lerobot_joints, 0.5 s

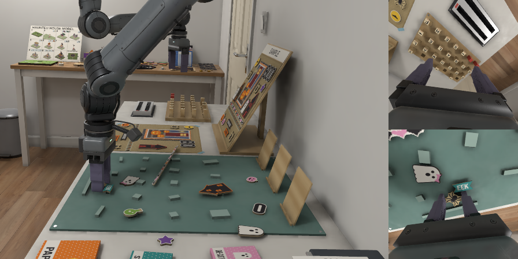R joints 2 57 -122 96 32 -38 -57, -112 -337 817, 0 0 -100, -59 -81 0, 39. L joints 0 0 2 101 0 -101 -2, 430 259 993, 0 0 -100, 0 100 0, 94. Torso joints 738. Base. Camera -387 -1173 1214, 52 81 -29, 85 -53 4
{"right_j1.pos": 1.8, "right_j2.pos": 57.2, "right_j3.pos": -122.0, "right_j4.pos": 96.4, "right_j5.pos": 32.1, "right_j6.pos": -38.1, "right_j7.pos": -56.6, "right_grip.pos": 41, "left_j1.pos": -0.2, "left_j2.pos": 0.0, "left_j3.pos": 2.0, "left_j4.pos": 101.4, "left_j5.pos": -0.1, "left_j6.pos": -101.2, "left_j7.pos": -1.8, "left_grip.pos": 100, "t1.pos": 738.2, "forward.pos": 0.0, "left.pos": 0.0, "turn_left.pos": 0.0}

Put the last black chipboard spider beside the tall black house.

{"right_j1.pos": 1.9, "right_j2.pos": 59.7, "right_j3.pos": -122.7, "right_j4.pos": 100.6, "right_j5.pos": 34.3, "right_j6.pos": -39.1, "right_j7.pos": -59.5, "right_grip.pos": 37, "left_j1.pos": -0.2, "left_j2.pos": 0.0, "left_j3.pos": 1.9, "left_j4.pos": 101.4, "left_j5.pos": -0.1, "left_j6.pos": -101.2, "left_j7.pos": -1.8, "left_grip.pos": 100, "t1.pos": 738.3, "forward.pos": 0.0, "left.pos": -0.2, "turn_left.pos": 0.0}
